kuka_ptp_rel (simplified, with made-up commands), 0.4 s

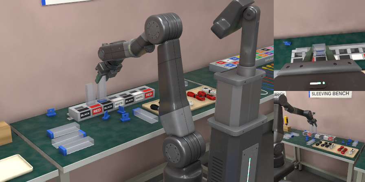R joints -1 22 85 -1 33 2, 651 -53 153, 65 1 -76, 1 -100 0, 40. Torso joints 227. Base. Camera -789 907 739, 73 -59 -35, -63 -77 -1

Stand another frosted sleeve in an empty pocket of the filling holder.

PTP_REL {A1 -0.02, A2 1.36, A3 2.25, A4 -0.12, A5 -3.61, A6 0.14}
GRIP(38.0)
